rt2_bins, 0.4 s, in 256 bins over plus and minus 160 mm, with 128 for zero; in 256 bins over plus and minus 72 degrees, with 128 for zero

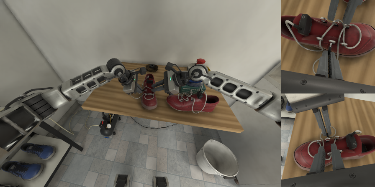R 498 -51 100, 25 73 -64, 94 -2 35, 15. L 513 25 65, 31 -44 -84, -93 2 -35, 4. Base. Camera 121 4 431, 71 3 -71, 5 -100 0

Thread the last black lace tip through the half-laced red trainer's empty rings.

0 133 144 120 128 128 128 220 126 116 132 125 128 127 255 128 128 128
